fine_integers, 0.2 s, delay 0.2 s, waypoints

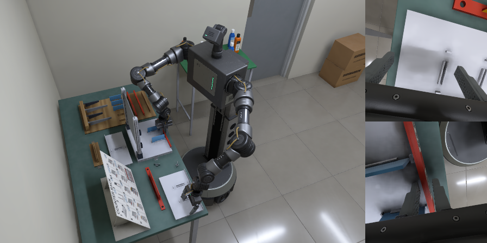R 389 -84 888, 0 -1 -100, -97 26 0, 24. L 599 458 908, 25 -15 -96, -26 -96 8, 110. Base. Camera 1158 1082 2428, -44 -55 -72, -80 60 3
38922,-8391,88814,19074,-24881,21,2355,59886,45794,90759,29701,-3778,4072,10959,0,0,0

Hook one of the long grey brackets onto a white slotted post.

38968,-8437,91101,19059,-24877,15,2355,59899,45800,90794,29665,-3819,4187,10959,7,0,-3
